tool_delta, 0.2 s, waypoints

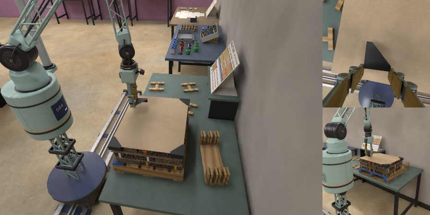R -196 750 1008, 1 100 -1, -10 -1 -99, 71. Base. Camera 1055, -2 63 78, 100 3 0

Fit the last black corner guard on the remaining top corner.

R475449506502499503490 B500500500
